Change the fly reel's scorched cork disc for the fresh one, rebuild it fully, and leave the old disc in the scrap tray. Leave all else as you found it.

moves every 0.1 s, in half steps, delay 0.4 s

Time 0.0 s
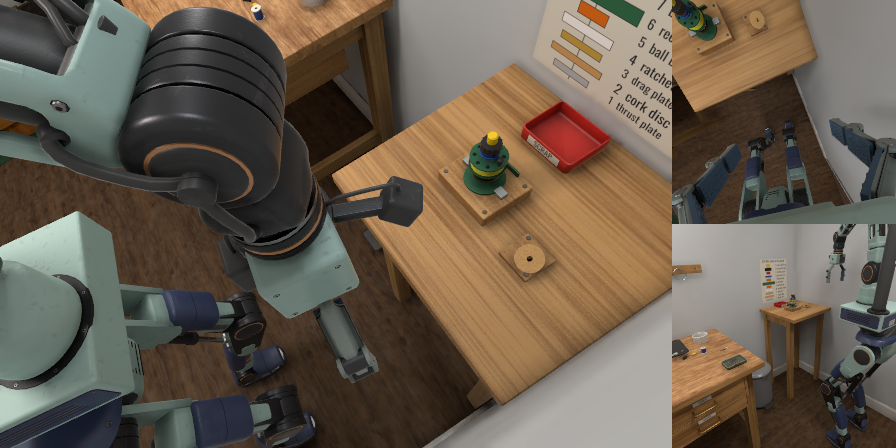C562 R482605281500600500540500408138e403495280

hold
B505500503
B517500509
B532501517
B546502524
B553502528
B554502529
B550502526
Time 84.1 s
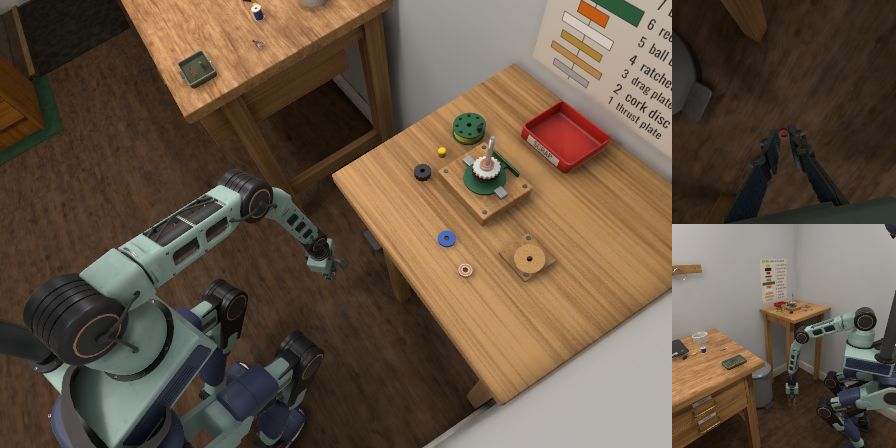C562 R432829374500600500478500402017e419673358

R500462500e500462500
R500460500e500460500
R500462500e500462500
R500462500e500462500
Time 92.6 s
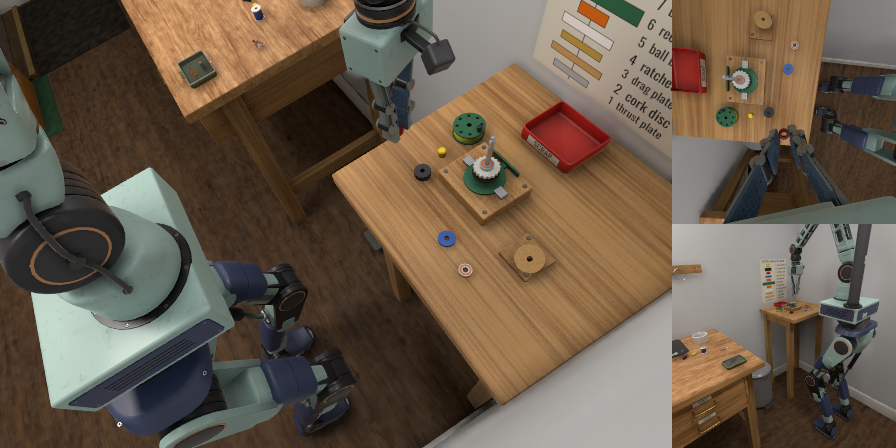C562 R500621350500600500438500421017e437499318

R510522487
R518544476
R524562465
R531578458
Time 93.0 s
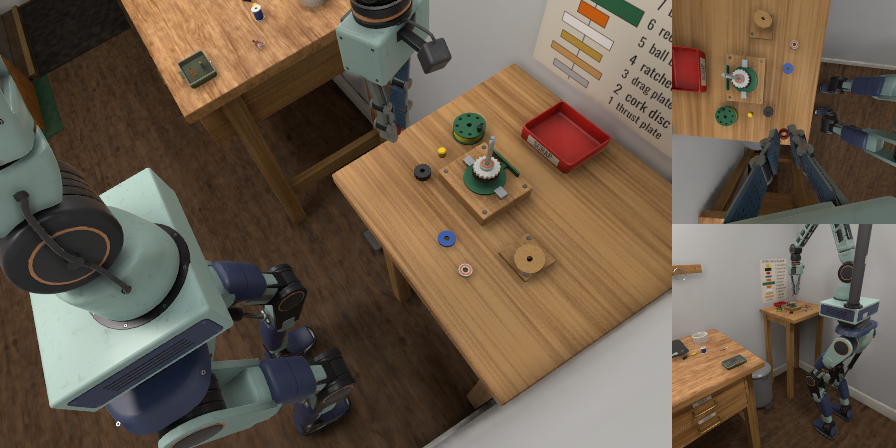C562 R499621350500600500439500421017e436498318

R533586456
R527594462
R520594472
R511582483
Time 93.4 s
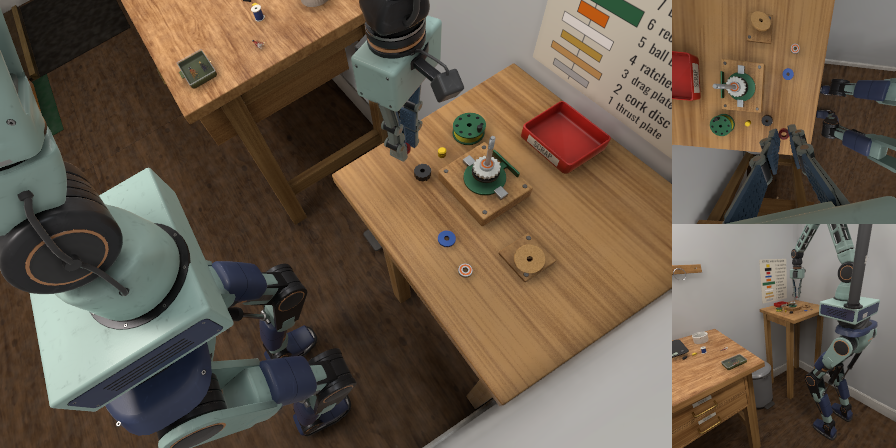C562 R503630345499600500439500421017e442501321

R506566492
R501544499
R500526500
R500510500
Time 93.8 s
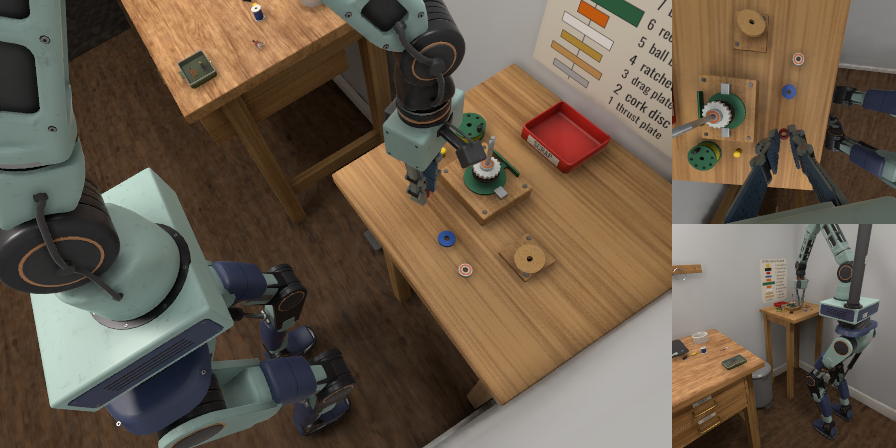C562 R509650337499600500439499421017e457510325

hold
hold
R500502500500498500510
R500502500500498500509
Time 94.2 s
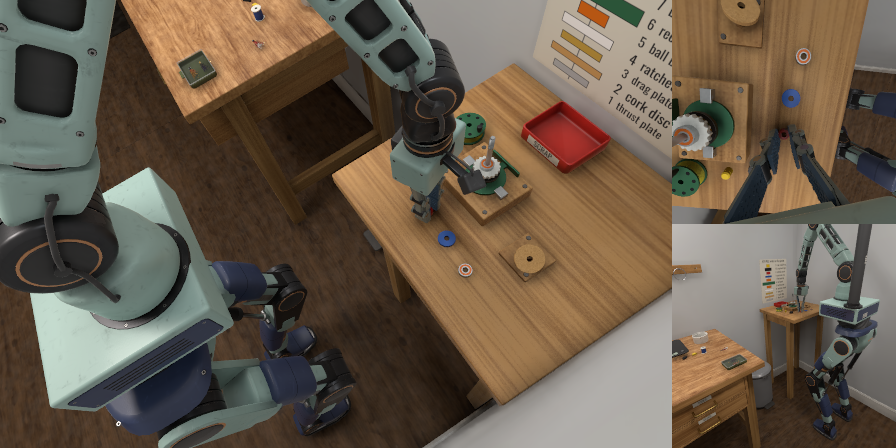C562 R510661336500600500439500421017e464516327

R500500500500500500500
hold
R500494503
R499482501
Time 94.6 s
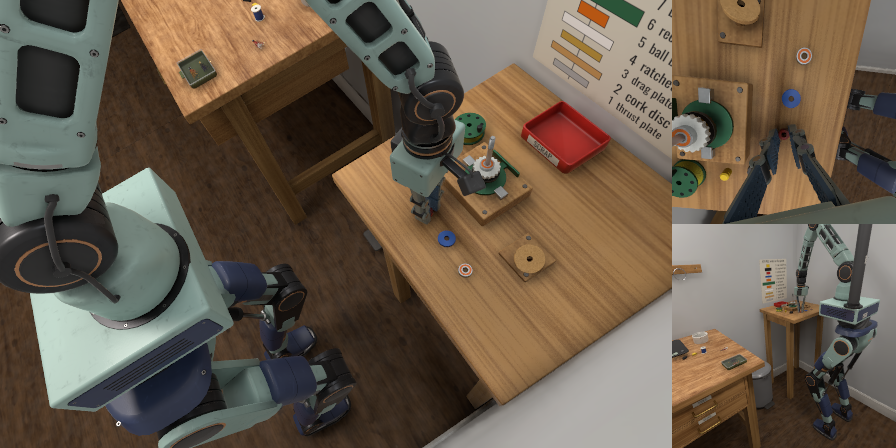C562 R510661336500600500439500421022e464516326

R500458500
R501430499
R503406500
R501394501
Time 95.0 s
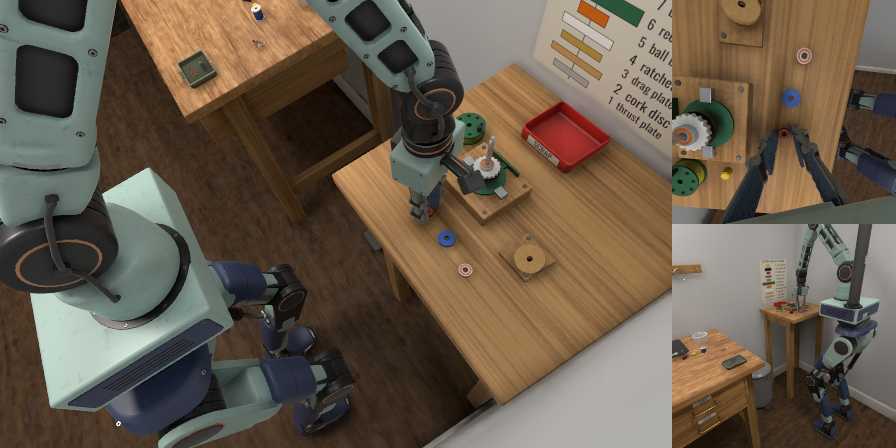C562 R510660336500600500439500421026e464516326

R514392506500500500506
R534400514
R561418524
R582444534
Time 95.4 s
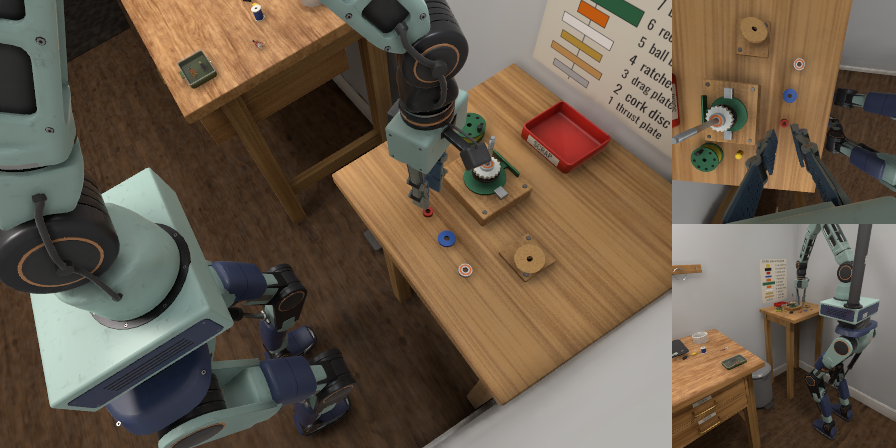C562 R510643336500600500439500421026e455508323

R589474536
R579502534
R556530526
R528560511
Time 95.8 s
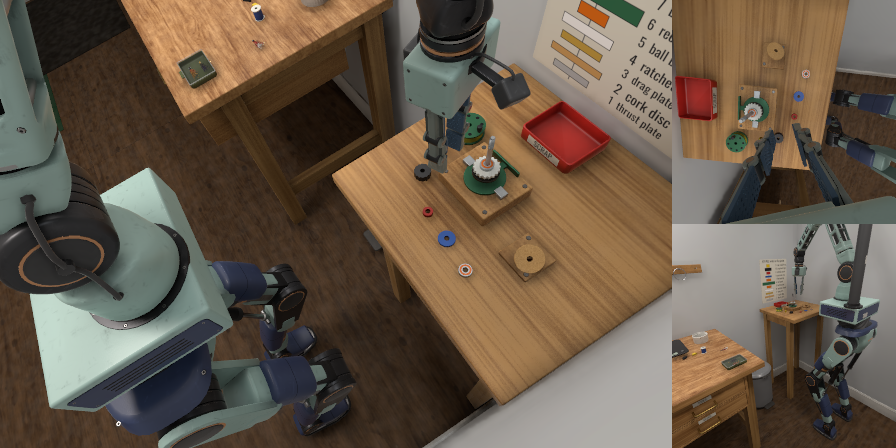C562 R519623340501600500439501421032e448503320

R508580503
R503586500
R500572500
R499550499
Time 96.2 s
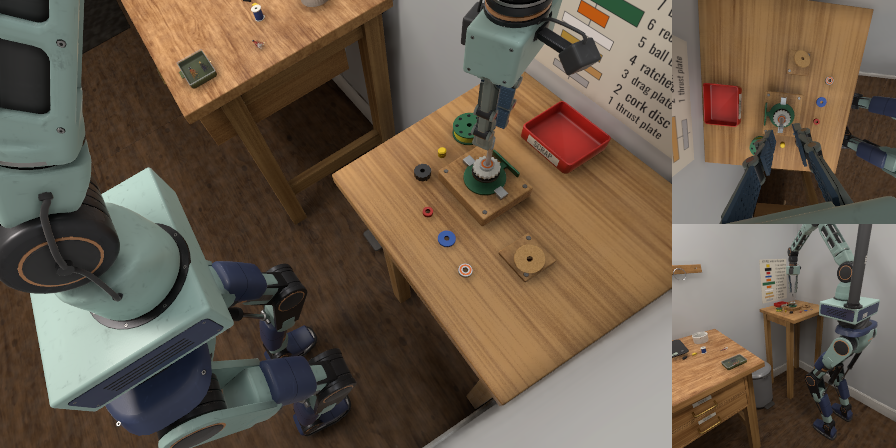C562 R533626347500600500439500421032e459511325

R499526501
R500510500
R500502500
hold
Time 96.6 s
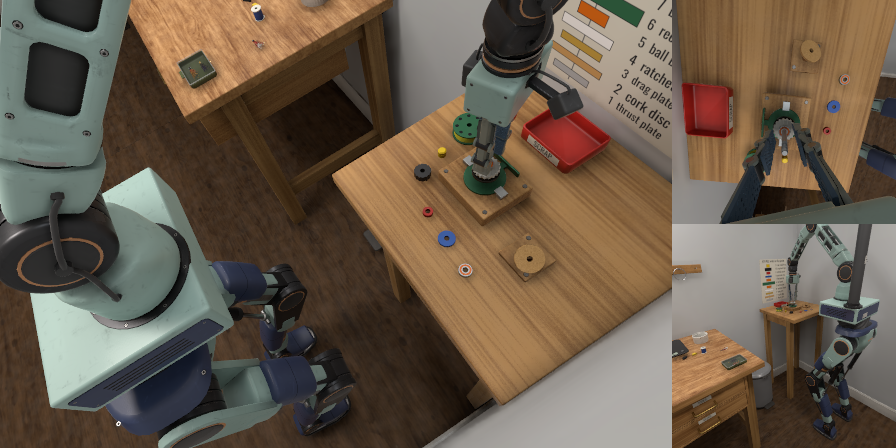C562 R534642347500600500439500421032e466518329

R500498500500500500482
R500500500
hold
hold
hold
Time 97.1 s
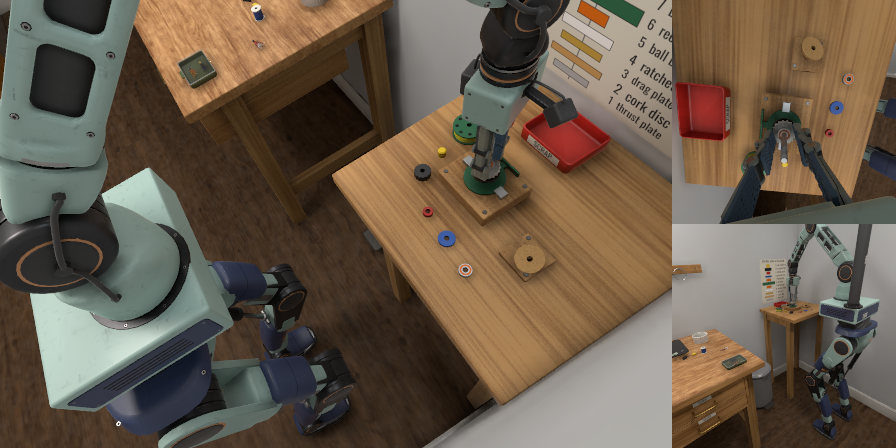C562 R534644347500600500439500421032e467520329

hold
R500500500500500500492
hold
hold
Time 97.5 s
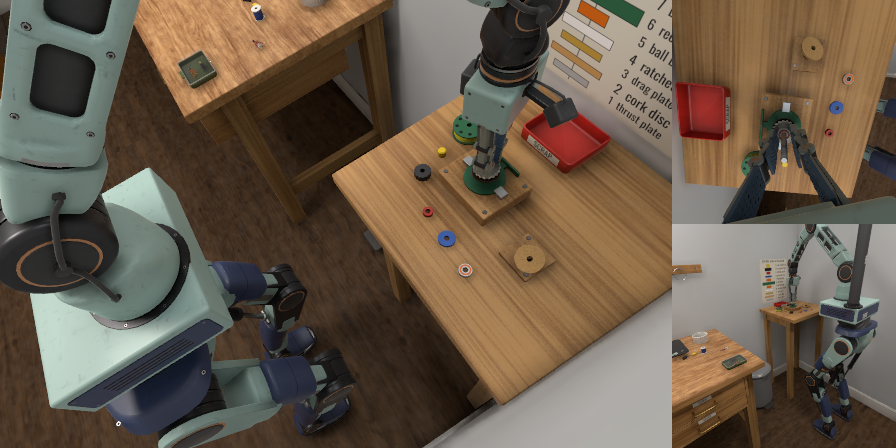C562 R534644347500600500439500421021e467520329

hold
hold
R497500500
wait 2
R499488501
R499474501
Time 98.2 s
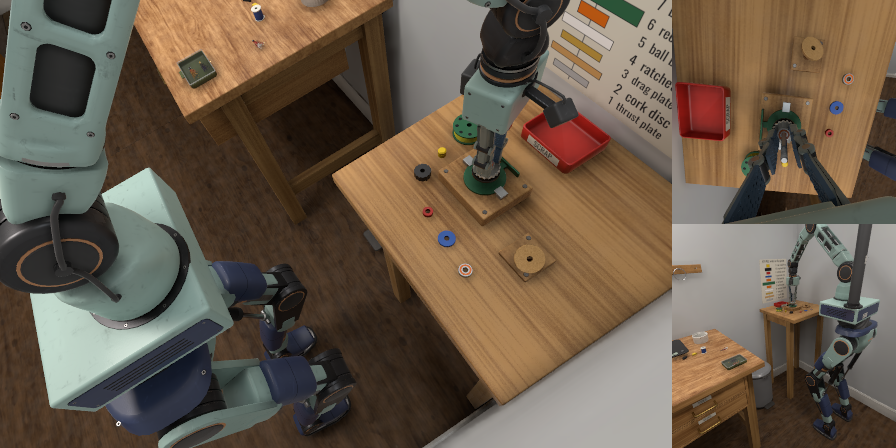C562 R534644347500600500439500421021e467520329

R499454501
R499440501
R499432499
R499432499
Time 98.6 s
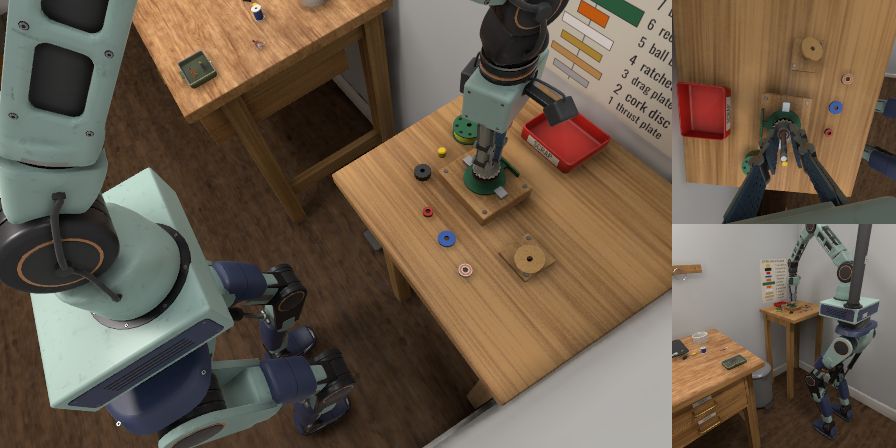C562 R534643347500600500439500421021e466519329

R493438499
R484448499
R460466494
R435488491
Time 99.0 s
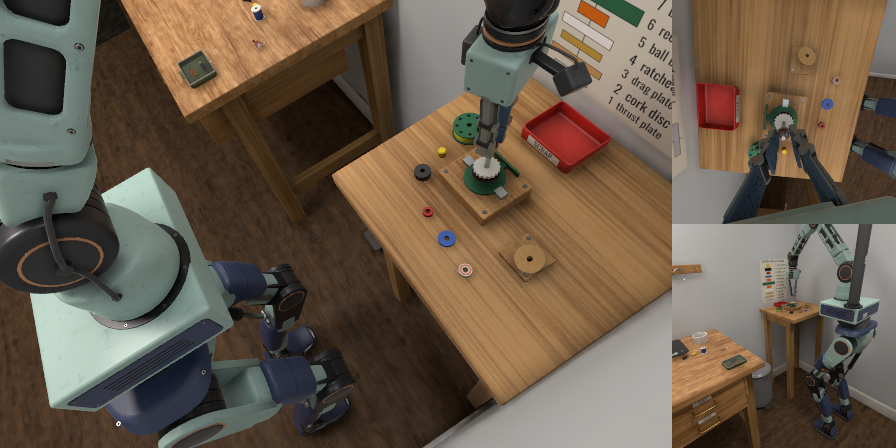C562 R533630347500600500439500421021e462514327

R415506491
R408520490
R414542490
R424564491
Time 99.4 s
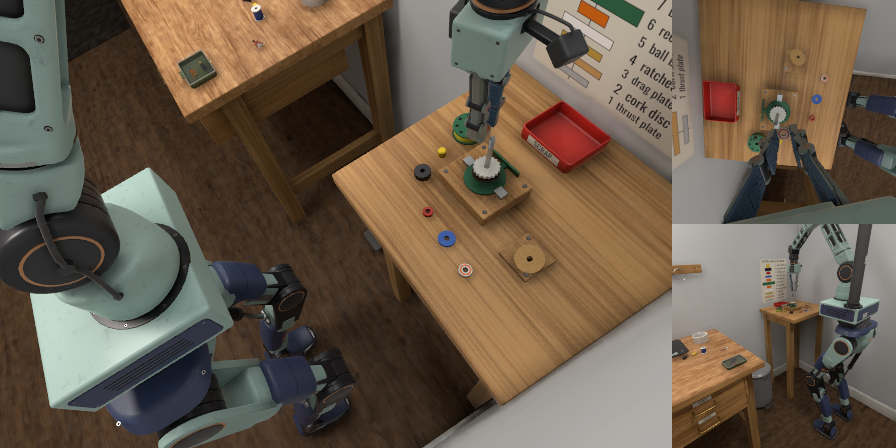C562 R527621346500600500439500421021e455508324

R446582494
R469594497
R487600499
R496596499
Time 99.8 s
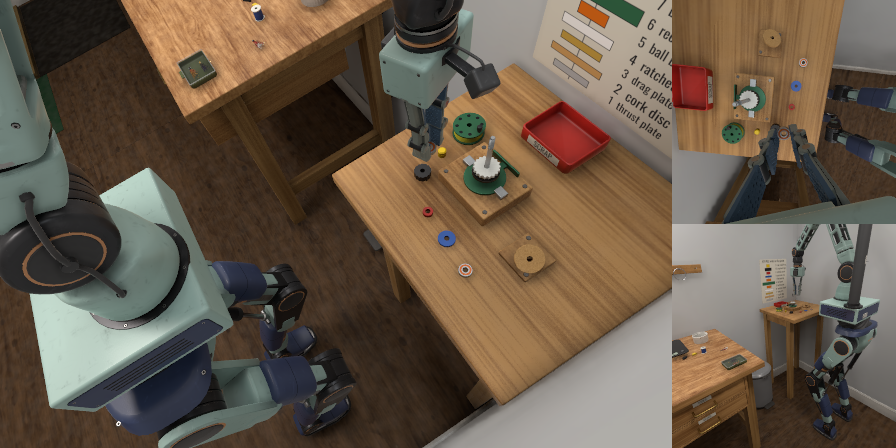C562 R508627343501600500439501421021e444502320

R499582499
R501564499
R500542500
R500524500
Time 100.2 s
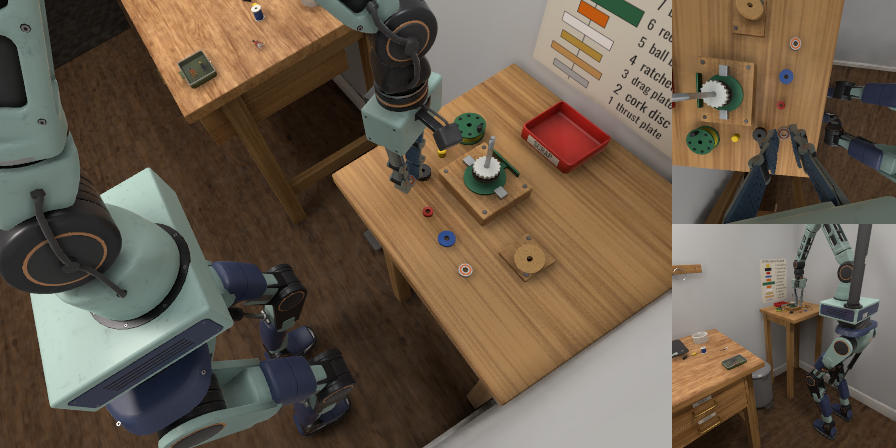C562 R502648343500600500439500421021e450506325

R500510500
hold
hold
R500500500
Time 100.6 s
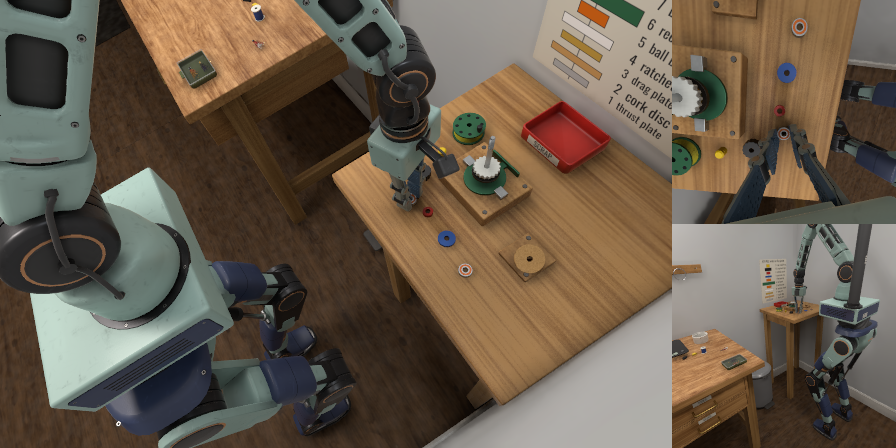C562 R503660343500600500439500421021e459514330

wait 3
R500500500500500500510
R500500500500500500509
hold
hold
R500496500
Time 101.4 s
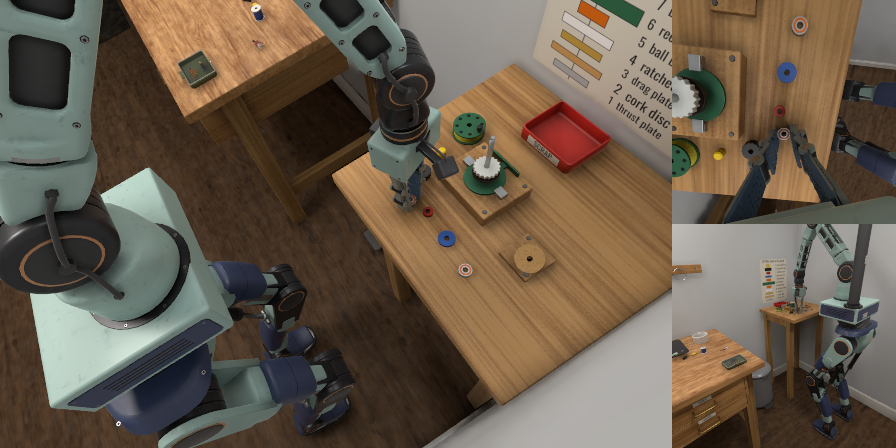C562 R502660343500600500439500421021e460514330

R500486500
R499468501
R499444501
R500420500
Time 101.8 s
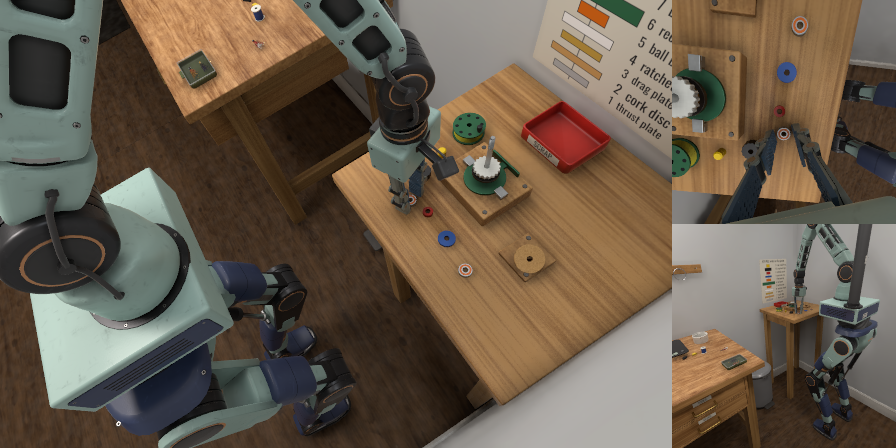C562 R502660343500600500439500421030e460514330

R503404500
R511398500500500500520
R528400503
R548410506499500501500
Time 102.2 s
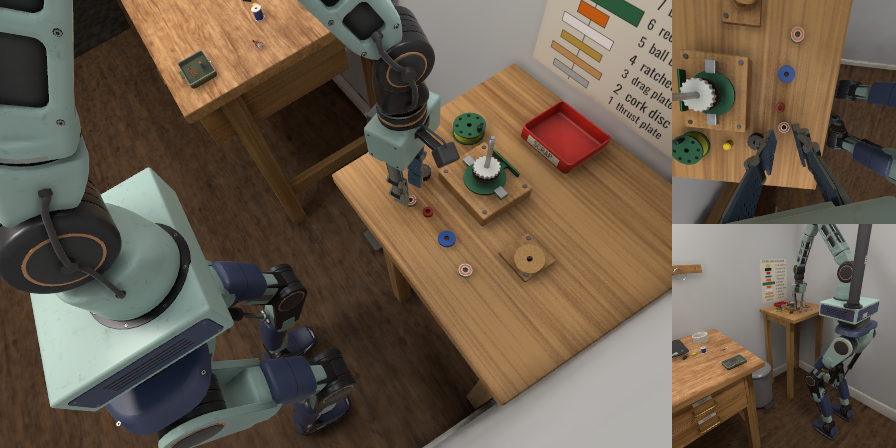C562 R502651343500600500439500421030e455510328

R572432510
R592454510
R600478510
R592498510
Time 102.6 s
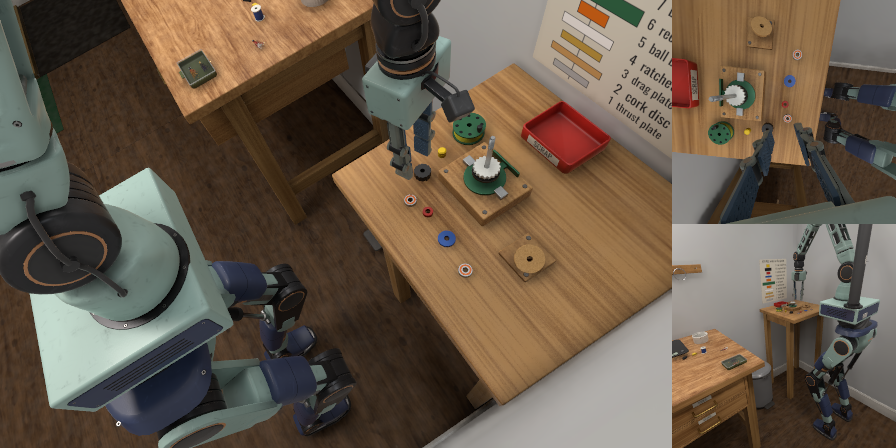C562 R506630343501600501439501421043e444502321

R571520509
R542542506
R520566503
R506582500
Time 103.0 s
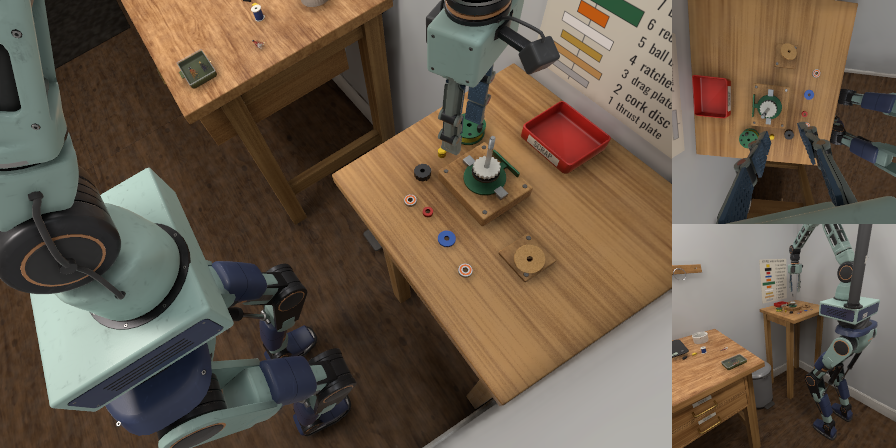C562 R525621345500600500439500421050e451506323

R500582500
R499570499
R500548500
R500528500
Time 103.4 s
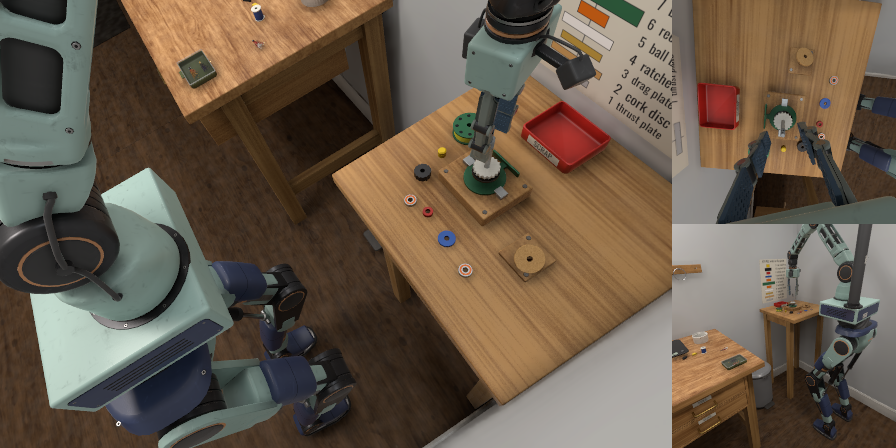C562 R533632347499600500439499421050e461514327

hold
R500502500
hold
R500500500500500500483
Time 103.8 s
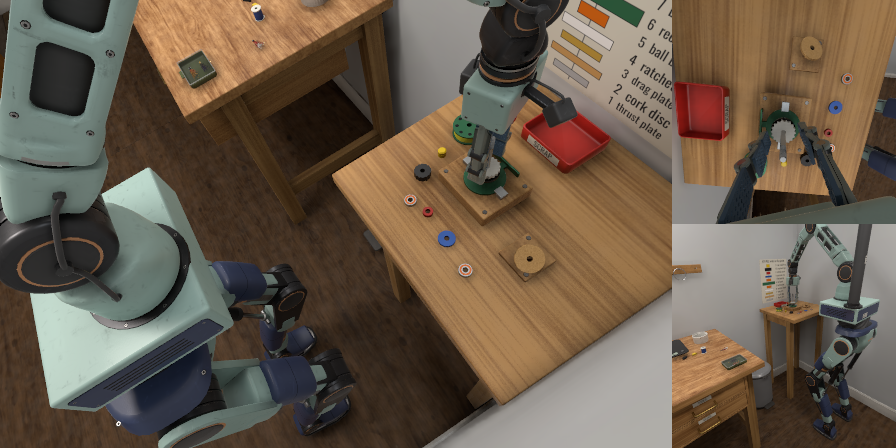C562 R533645347500600500439500421050e467520330

hold
hold
hold
hold
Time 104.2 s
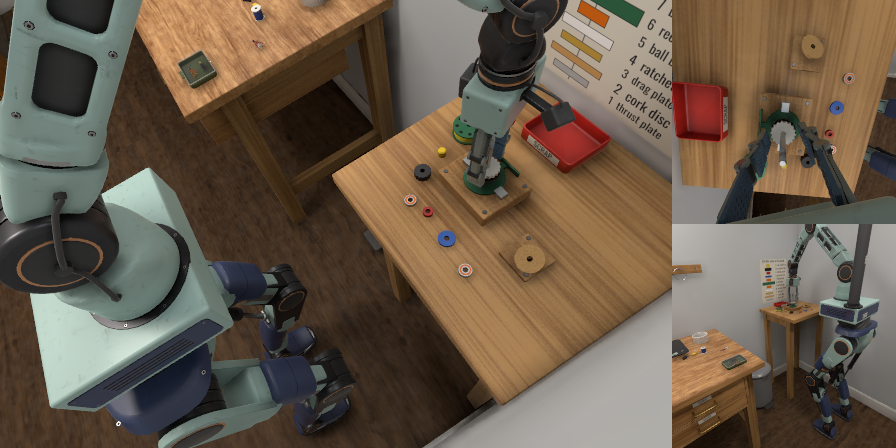C562 R533646346500600500439500421050e467520330

hold
R499500499500500500492
hold
hold
hold
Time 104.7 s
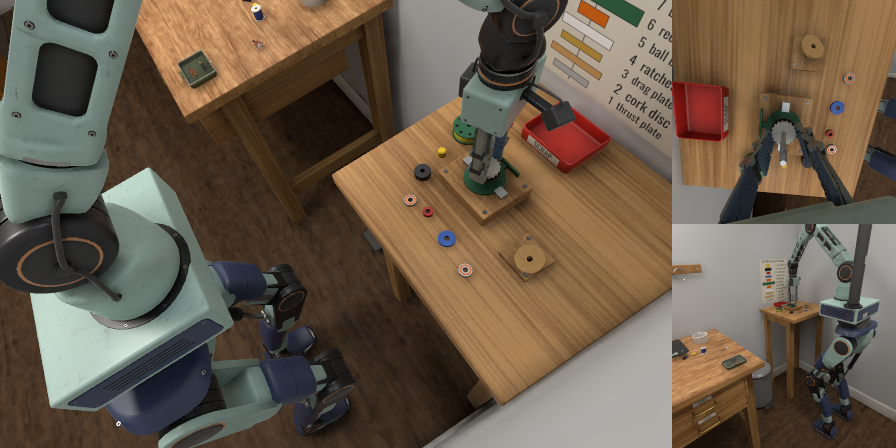C562 R533646347500600500439500421039e467520330

hold
R499488499
R499472499
R499450499
R499434499
R499422499
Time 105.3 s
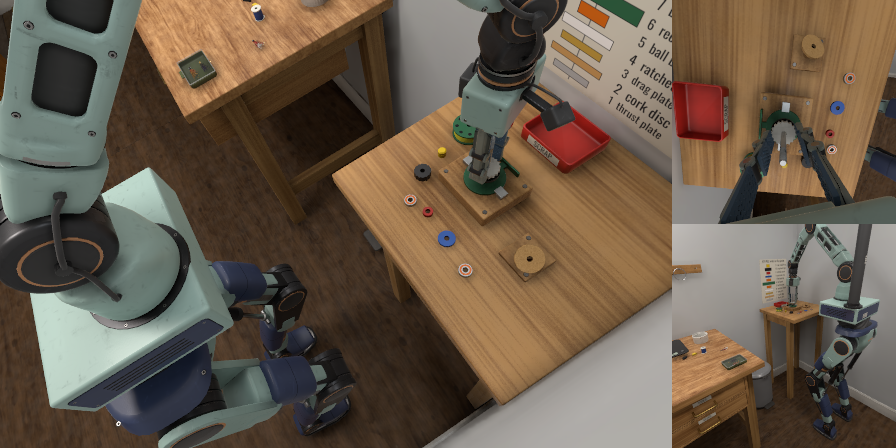C562 R533646347500600500439500421039e467520330

R501424499
R506434494
R517448489
R544470476
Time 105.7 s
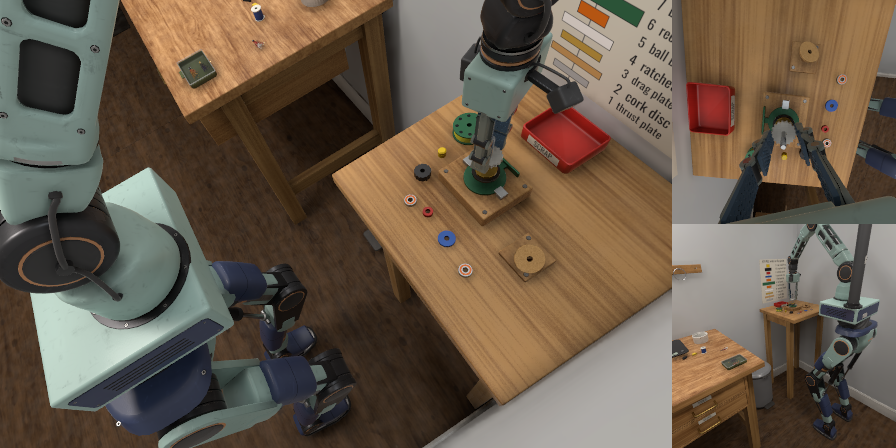C562 R533636347500600500439500421039e463516328

R568498463
R582528458
R581552456
R562578466
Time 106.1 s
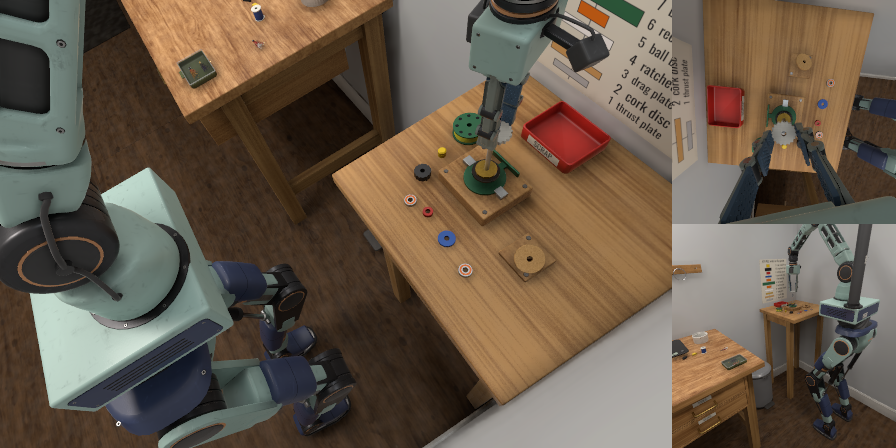C562 R535622345500600500439500421039e459512325

R543598478
R520608492
R507606499
R500596500
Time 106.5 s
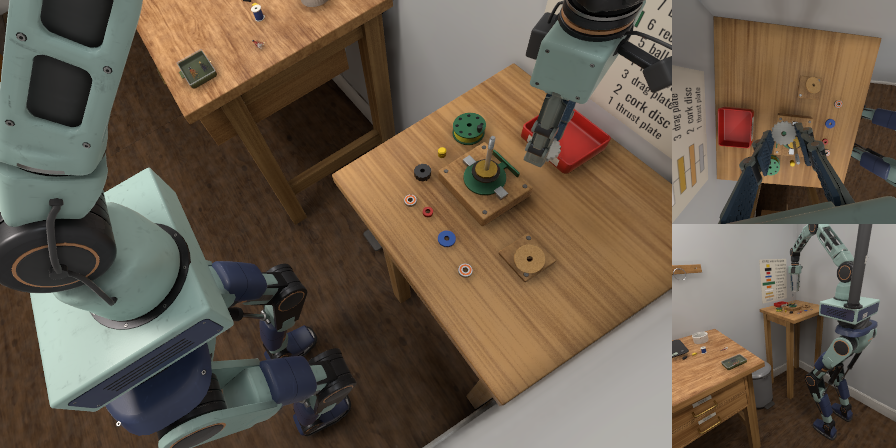C562 R551626337499600500439499421039e471521324

R499576501
R499552501
R499530501
R500512500
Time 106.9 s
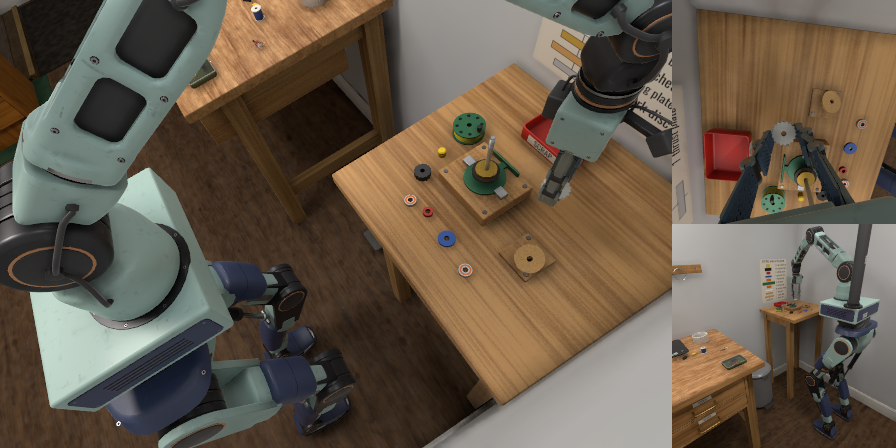C562 R557648334499600500439500421039e482534324

hold
R500502500
hold
R500502500500500500510
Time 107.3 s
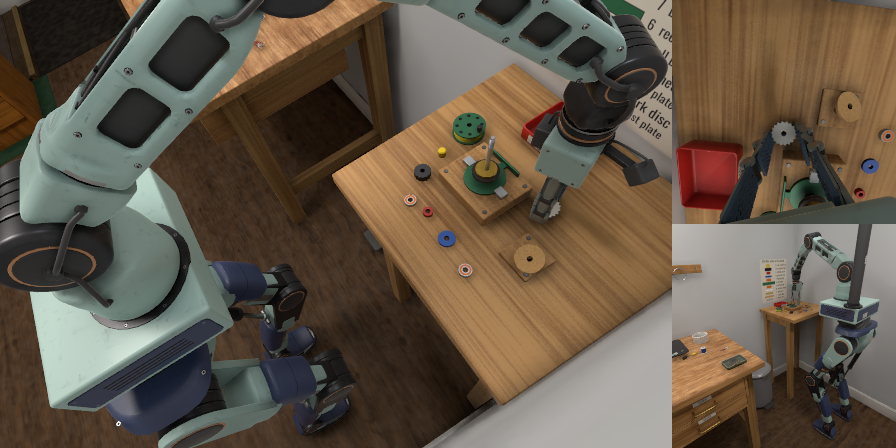C562 R556660334500600500439500421039e485540325

hold
hold
hold
R500498500
R500488500
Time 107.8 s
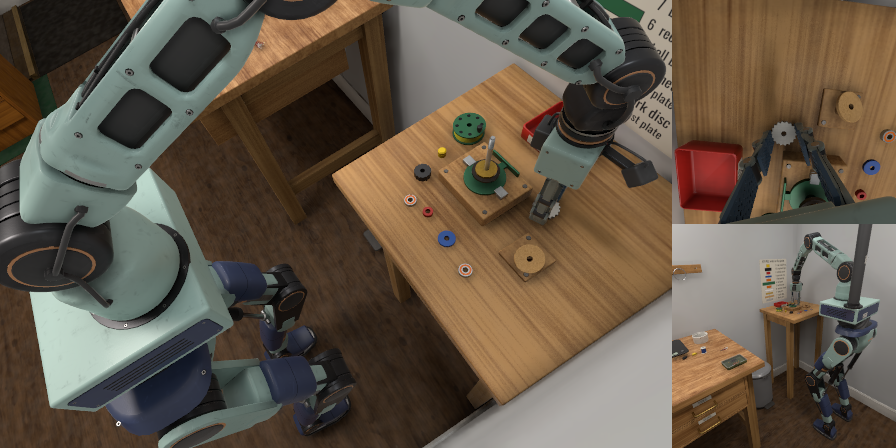C562 R556661334500600500439500421042e485540325

R500474500
R500450500
R500428500
R500410500
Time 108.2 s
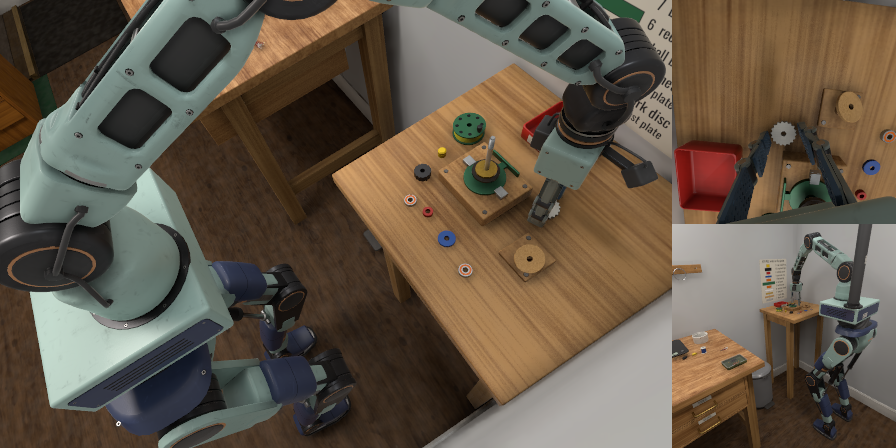C562 R556660334500600500439500421049e485540325

R497402503
R486398508
R472404517499500501495
R449424528
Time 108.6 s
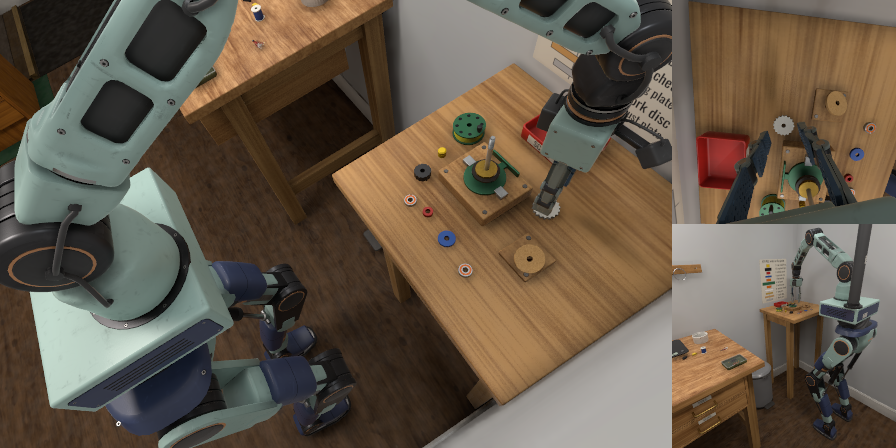C562 R556648334500600500439500421049e482534324

R431444538
R423468542
R428492541
R446522531
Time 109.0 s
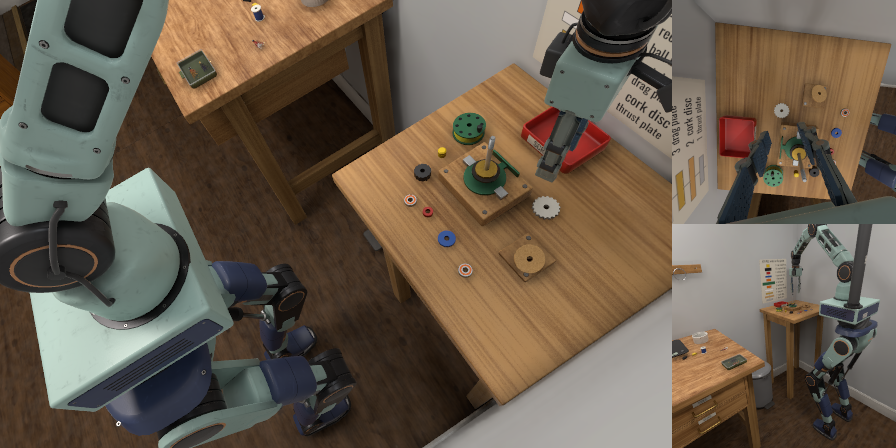C562 R552627336501600500439500421045e473523323

R467544518
R484566507501500501500
R496580501
R500580500
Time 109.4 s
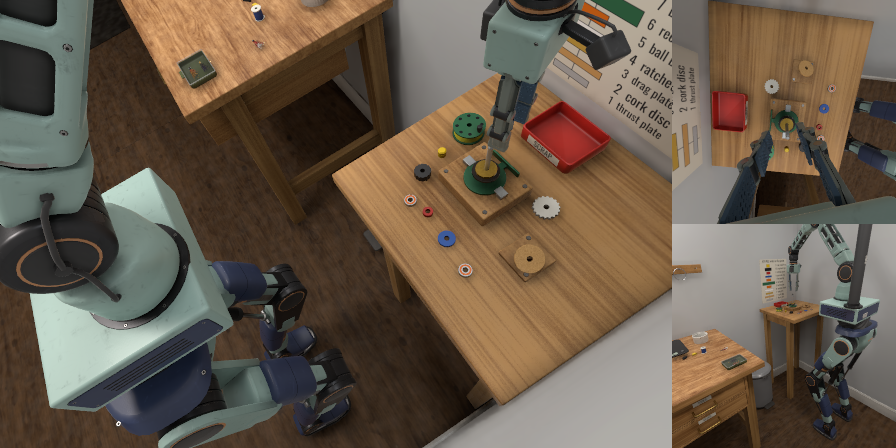C562 R536622345501600500439500421044e461513325

R500574500
R500552500
R500532500
R500516500
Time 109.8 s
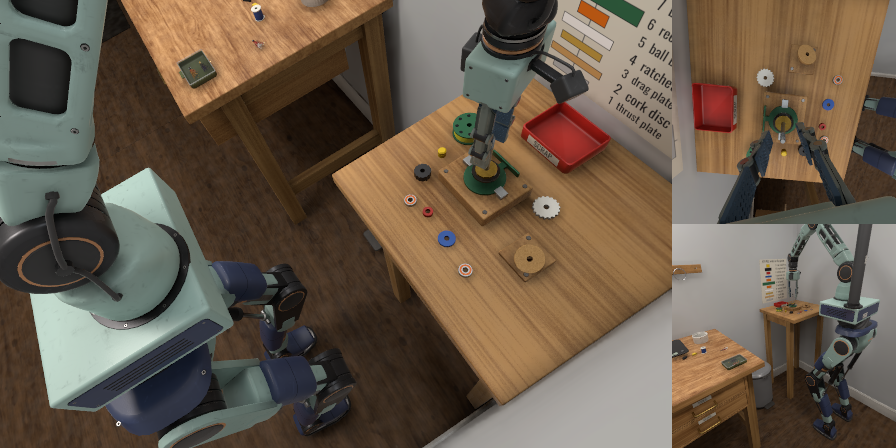C562 R533637346500600500439500421044e462515328

hold
hold
R500498500500500500483
hold
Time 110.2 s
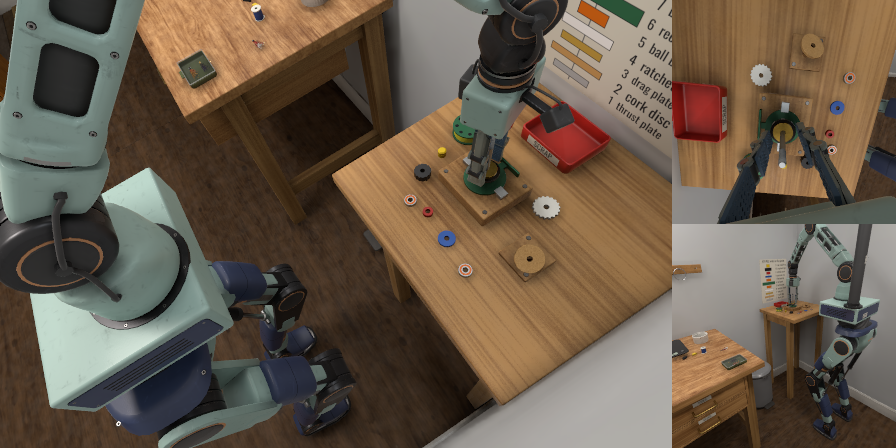C562 R533647346500600500439500421044e467520330

hold
hold
hold
R499500499500500500492
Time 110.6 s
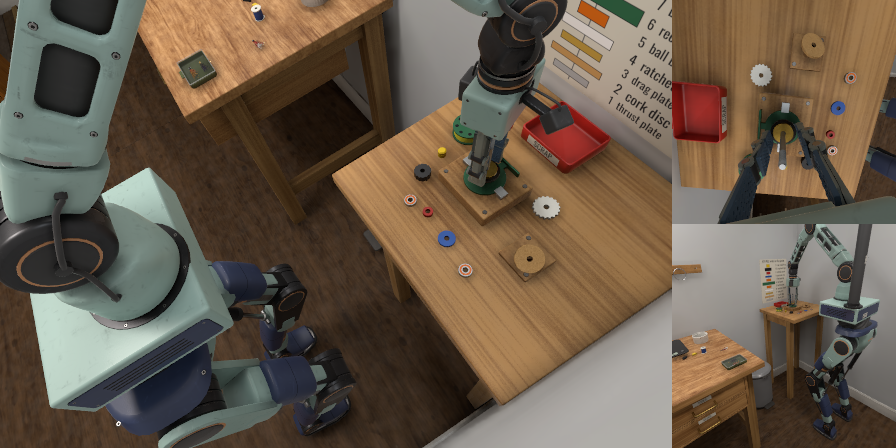C562 R533647346500600500439500421037e468521330

hold
hold
R499488499
R499472499
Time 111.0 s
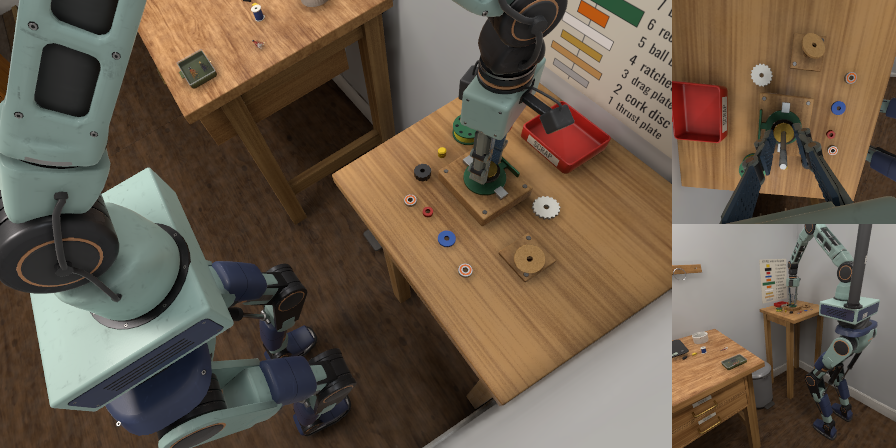C562 R533647347500600500439500421033e468521330

R499450499
R500436500
R499426499
R499426499
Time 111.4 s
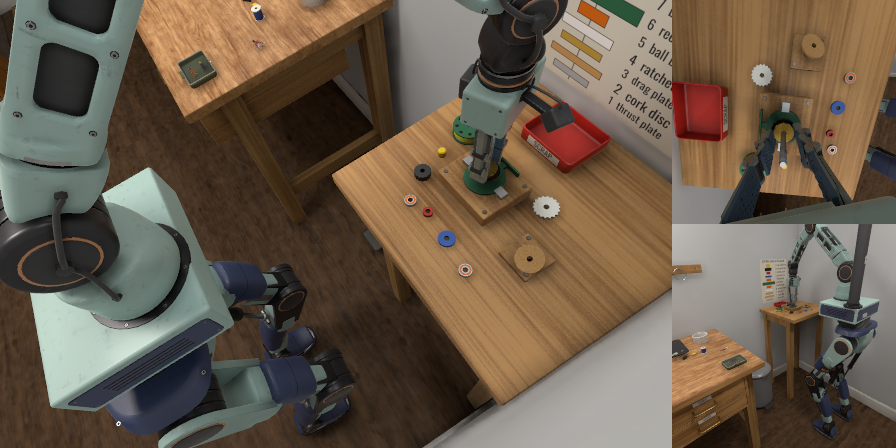C562 R533645347500600500439500421033e467520330

R496430501
R491438508
R473460527
R456482549
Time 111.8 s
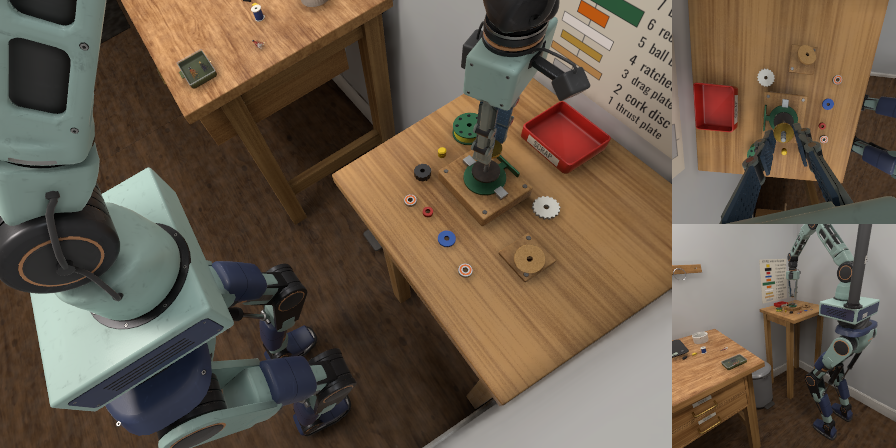C562 R533631347500600500439500421033e462515328

R439500566
R430510575
R430532572
R436552566
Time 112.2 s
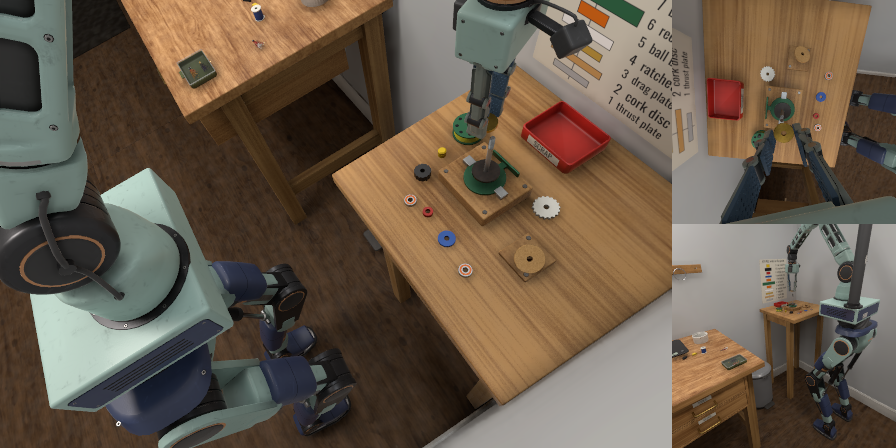C562 R529620350500600500439500421033e456510326

R452578551
R469596534
R486604514
R496604504
